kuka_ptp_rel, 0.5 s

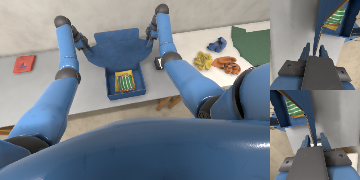R joints 7 52 53 16 -106 -92, 700 -235 1128, 0 27 -96, 100 -2 0, 38. L joints 3 52 52 16 -105 -90, 705 192 1129, 0 -26 -97, -100 2 0, 35. Torso joints 832. Base. Camera 89 -12 1734, 39 -8 -92, -20 -98 0

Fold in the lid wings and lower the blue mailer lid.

R: PTP_REL {A1 -0.01, A2 0.13, A3 -0.30, A4 -0.02, A5 0.13, A6 -0.02}
R: GRIP(28.0)
L: PTP_REL {A1 0.01, A2 0.12, A3 -0.27, A4 0.00, A5 0.07, A6 -0.03}
L: GRIP(27.0)
